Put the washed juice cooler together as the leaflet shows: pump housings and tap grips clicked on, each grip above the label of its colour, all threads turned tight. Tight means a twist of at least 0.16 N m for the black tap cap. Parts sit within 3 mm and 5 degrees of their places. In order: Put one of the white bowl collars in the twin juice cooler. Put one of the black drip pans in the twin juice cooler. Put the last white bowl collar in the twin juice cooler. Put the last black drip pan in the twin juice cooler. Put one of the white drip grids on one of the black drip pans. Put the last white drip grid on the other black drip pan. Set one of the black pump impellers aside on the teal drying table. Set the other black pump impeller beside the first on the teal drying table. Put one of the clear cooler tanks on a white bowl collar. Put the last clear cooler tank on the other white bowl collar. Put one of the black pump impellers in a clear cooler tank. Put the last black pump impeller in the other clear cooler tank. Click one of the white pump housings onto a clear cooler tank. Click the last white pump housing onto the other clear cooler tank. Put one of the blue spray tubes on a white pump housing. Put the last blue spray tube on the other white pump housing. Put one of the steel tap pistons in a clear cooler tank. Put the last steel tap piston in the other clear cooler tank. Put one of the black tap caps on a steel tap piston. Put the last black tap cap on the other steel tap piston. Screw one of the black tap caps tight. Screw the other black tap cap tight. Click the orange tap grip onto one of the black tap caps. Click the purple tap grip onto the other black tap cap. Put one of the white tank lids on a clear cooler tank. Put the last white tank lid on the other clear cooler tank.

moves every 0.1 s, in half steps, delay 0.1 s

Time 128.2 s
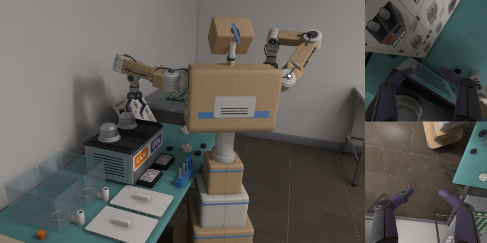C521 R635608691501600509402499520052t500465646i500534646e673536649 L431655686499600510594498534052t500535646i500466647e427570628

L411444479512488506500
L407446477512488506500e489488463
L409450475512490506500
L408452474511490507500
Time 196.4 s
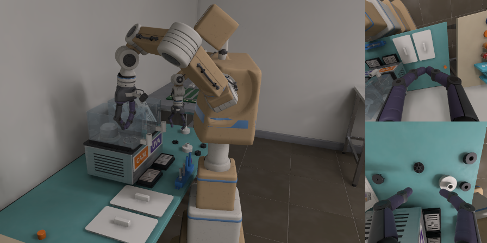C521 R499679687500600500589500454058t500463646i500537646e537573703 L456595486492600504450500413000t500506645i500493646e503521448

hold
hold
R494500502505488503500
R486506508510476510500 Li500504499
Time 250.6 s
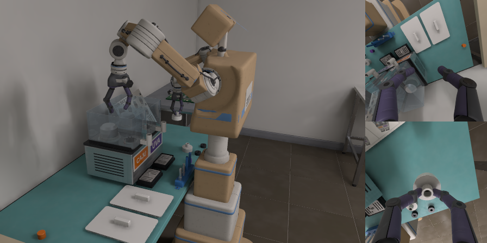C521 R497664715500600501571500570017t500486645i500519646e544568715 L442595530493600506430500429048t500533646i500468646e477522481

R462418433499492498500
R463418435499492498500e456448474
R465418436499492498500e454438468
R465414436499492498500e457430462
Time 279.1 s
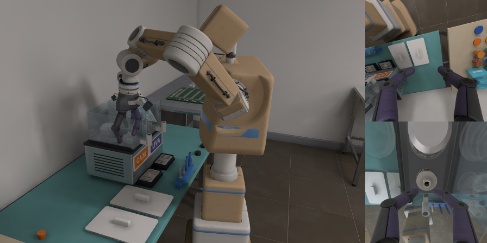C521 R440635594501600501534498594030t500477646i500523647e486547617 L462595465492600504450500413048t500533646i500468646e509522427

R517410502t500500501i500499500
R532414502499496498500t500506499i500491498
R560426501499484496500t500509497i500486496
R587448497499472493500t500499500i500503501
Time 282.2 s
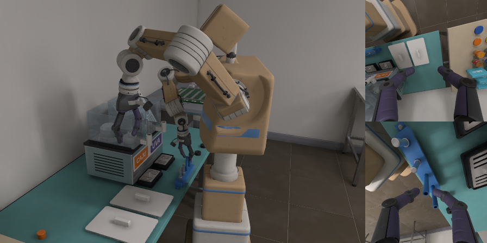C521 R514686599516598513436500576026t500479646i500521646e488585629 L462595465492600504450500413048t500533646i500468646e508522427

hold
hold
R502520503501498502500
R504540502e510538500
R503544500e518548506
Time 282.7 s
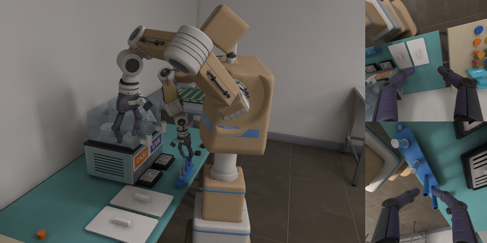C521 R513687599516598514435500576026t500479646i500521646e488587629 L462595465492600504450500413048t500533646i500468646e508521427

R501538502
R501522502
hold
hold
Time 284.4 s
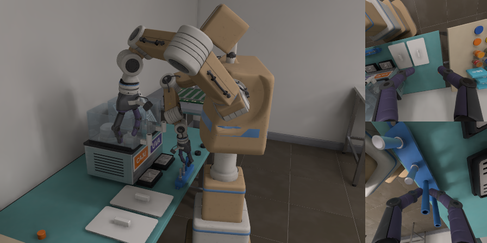C521 R513696599515598514435499576010t500486645i500512646e491594629 L462595465492600504450500413048t500533646i500468646e508521427

hold
hold
R503478500
R503456500
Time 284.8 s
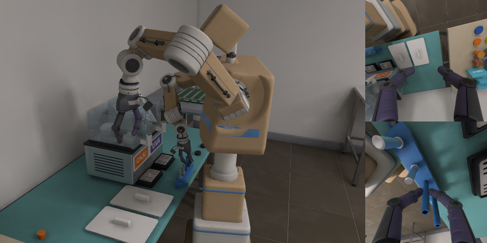C521 R513696599516598514435500576009t500487646i500512646e491594629 L462595465492600504450500413048t500533646i500468646e508521427

R501446502500504500500
R501444504500512500500
R497436510500532500500
R494428515500552500500
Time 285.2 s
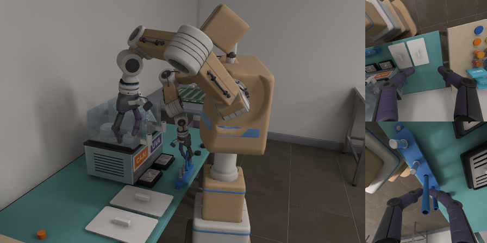C521 R513685599516598513438500578009t500487646i500512646e489587632 L462595465492600504450500413048t500533646i500468646e508521427

R488420517500564500500
R482414517500568500500
R478412515500572500500
R476410511502572499500
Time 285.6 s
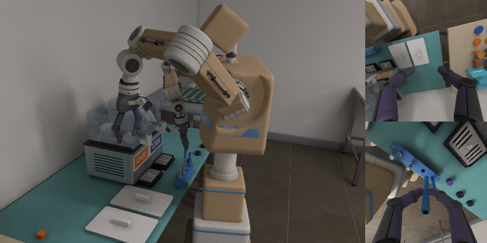C521 R511669602519598505477500597009t500487646i500512646e491575644 L462595465492600504450500413048t500533646i500468646e508521427

R473410508500570497500
R470410504499572498500e536432543
R466410499500574500500
R465412495500572500500e533434522
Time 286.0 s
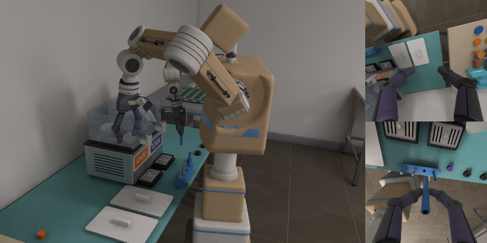C521 R504650603518598494530500595009t500487646i500512646e499560655 L462595465492600504450500413048t500533646i500468646e508521427

R461410493500572500500e532434515
R458412490500572497500e527442509
R456416486499570498500
R452418485500570500500
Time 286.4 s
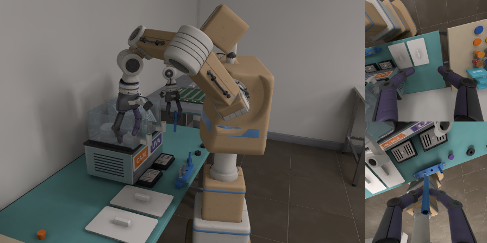C521 R496631602513598486575500567009t500487646i500512646e506547660 L462595466492600504450500413048t500533646i500468646e508522427

R449422484500570500500e512452486
R446426484502572499500e510444477
R444430484500572500500
R441434483500570500500e499460470
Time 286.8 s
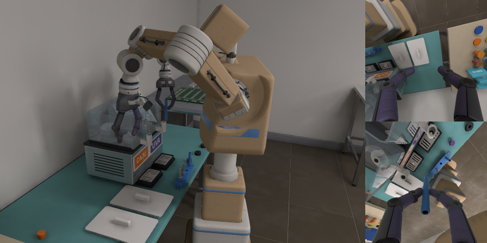C521 R484614598504598481598499519009t500487646i500512646e509536657 L462595466492600504450500413048t500533646i500468646e508522427

R438440486500568500500e497456461
R436444487500570500500e492460455
R432450488501572502500e490462449
R430460489501570502500e485470443
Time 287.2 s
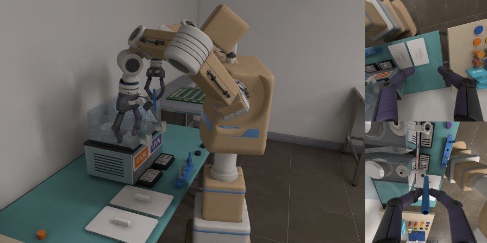C521 R470601595495598482594499467009t500487646i500512646e509528650 L462595466492600504450500413048t500533646i500468646e508521427

R427468492501572502500e481476438
R428478496501572502500e477484436
R426494500501572502500e470498437
R433512502501568502500
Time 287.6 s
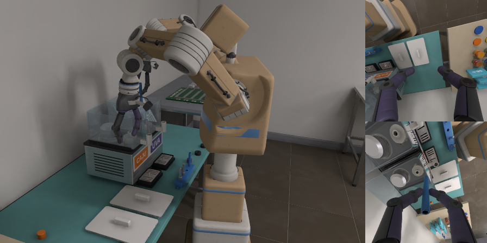C521 R453594593487598488564499423009t500487646i500512646e506522637 L462595465492600504450500413048t500533646i500468646e508522427

R447538504501564502500
R465560505501554502500
R484576505500532503500
R498584504
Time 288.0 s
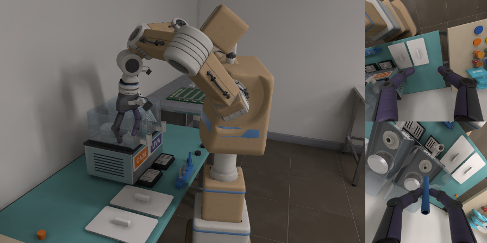C521 R441602594484599496523500403009t500487646i500512646e498527628 L461595465492600504450500413048t500533646i500468646e508522427

R505586503
R504582502
R504574502
R504562502
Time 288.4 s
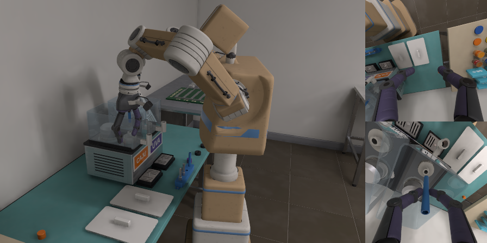C521 R440620594482598497518500402009t500487646i500512646e493537631 L462595465492600504450500413048t500533646i500468646e509522427

R503532500
hold
R504498502
hold
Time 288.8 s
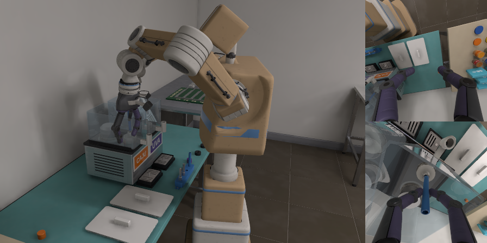C521 R440629594482598497518500402009t500487646i500512646e491543632 L462595465492600504450500413048t500533646i500468646e509522427

hold
hold
R503500500
R503502500500500503500
R501506502501500504500
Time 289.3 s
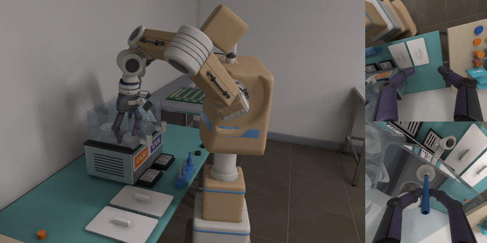C521 R440629594482598496518500402009t500487646i500512646e491543632 L462595465492600504450500413048t500533646i500468646e509522427

R502510503501500504500
R502512503
R502510503
hold
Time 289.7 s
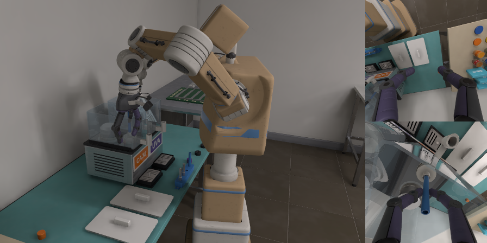C521 R440632594480598497518501402009t500487646i500512646e490544633 L462595465492600504450500413048t500533646i500468646e509522427

hold
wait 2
R503506500
R503516500
R502518503
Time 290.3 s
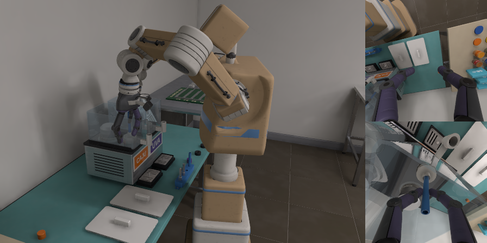C521 R440633594480598497518501402009t500487646i500512646e490545633 L462595465492600504450500413048t500533646i500468646e509522427

R502516503
hold
R504502502
hold
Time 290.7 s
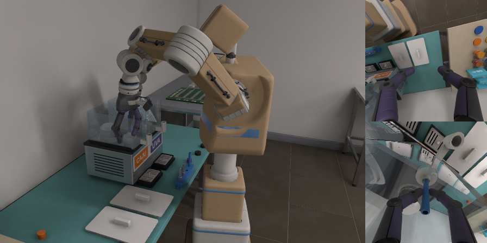C521 R440637594480598497518501402009t500487646i500512646e489547633 L462595465492600504450500413048t500533646i500468646e509522427

hold
Rt500505498i500494498
Rt500502499i500498499
Rt500499500i500501500
Rt500497500i500503500
Rt500495500i500505500
Rt500492500i500508500
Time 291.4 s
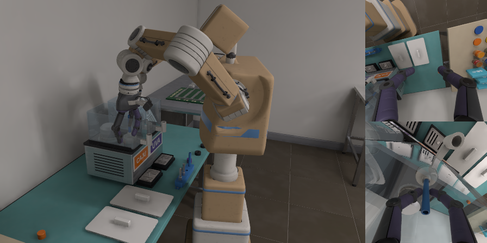C521 R440637594480598497518501402013t500485646i500514646e489547633 L462595465492600504450500413048t500533646i500468646e509522427

Rt500494500i500506500
Rt500497500
hold
hold
R501468502
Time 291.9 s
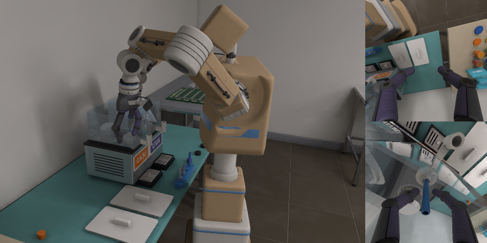C521 R440637594480598497518501402026t500478646i500521646e489547633 L462595465492600504450500413048t500533646i500468646e509522427

R501436502
R503416500
R510412500
R534414501500490500500e527446509
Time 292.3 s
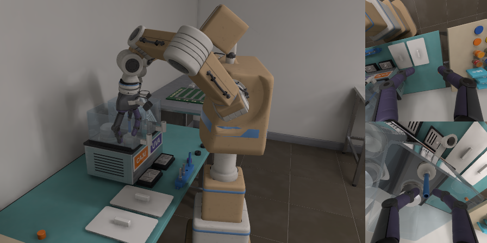C521 R440626594479598497518501402026t500478646i500521646e492541633 L462595465492600504450500413048t500533646i500468646e509522427

R560426501500480500500e536450525
R587450500500474500500e540464540
R606480498500470497500e536482548
R609514495500468497500e525500544
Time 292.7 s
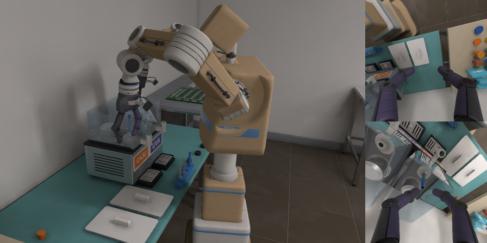C521 R451611594479598494530501405026t500478646i500521646e499531639 L462595465492600504450500413048t500533646i500468646e509522427

R601540492500466497500
R591564492499464498500
R578578492499462498500
R563588496500462497500
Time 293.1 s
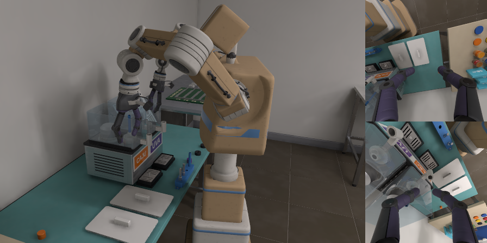C521 R472619592481598490553501415026t500478646i500521646e503534647 L462595465492600504450500413048t500533646i500468646e508522427

R556598499500462497500
R547600504499464498500e478570515
R546600512497466500500
R547596521498466501500
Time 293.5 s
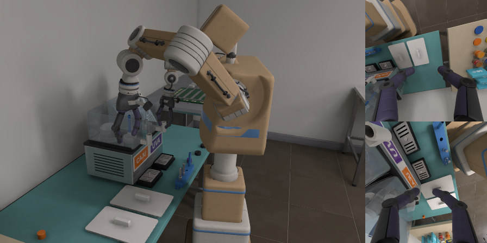C521 R484639591486598485574501433026t500478646i500521646e498547649 L462595465492600504450500413048t500533646i500468646e508522427

R552592530500468500500
R560582537500470500500
R569576542498472501500
R577566549498476501500
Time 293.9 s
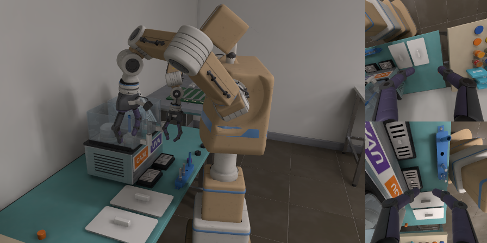C521 R495660597490598482588500452026t500478646i500521646e499565657 L462595465492600504450500413048t500533646i500468646e508522427

R580560549500480500500
R579562545500488500500e584566558
R570562539e594564551
R549560530e577552533
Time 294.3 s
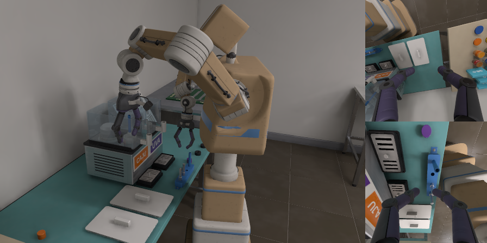C521 R511674607493598480594500465026t500478646i500521646e514580670 L462595466492600504450500413048t500533646i500468646e508522427

R529556518500498500500
R512532506
R503508500
hold
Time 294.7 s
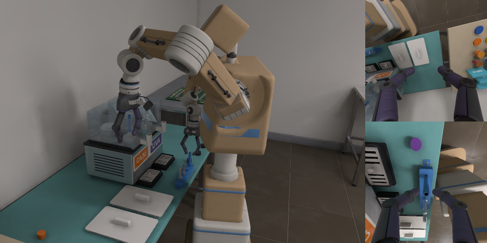C521 R518686611494598481594499466026t500478646i500521646e525588674 L462595466492600504450500413048t500533646i500468646e508522427

hold
hold
hold
R500498497
R502498496
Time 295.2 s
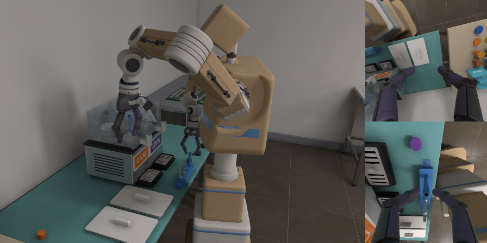C521 R518686611493598480594500466026t500478646i500521646e526588674 L462595466492600504450500413048t500533646i500468646e508522427

hold
R502496499
hold
hold
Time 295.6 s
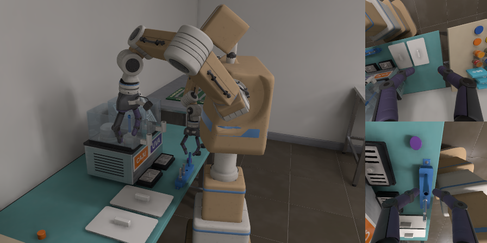C521 R518685611493598480594500466026t500478646i500521646e525588674 L462595466492600504450500413048t500533646i500468646e508522427

R502520499500500503500
R502540499
R503546500
R503540500
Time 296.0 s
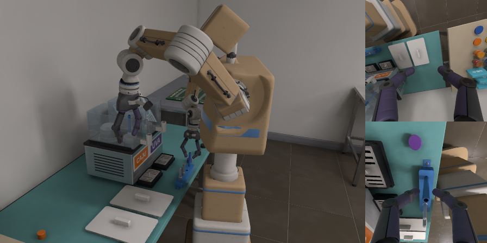C521 R518691611493598480594500466026t500478646i500521646e526591673 L462595466492600504450500413048t500533646i500468646e508522427

R502522499
R502504499
hold
hold
Rt500504500i500496500
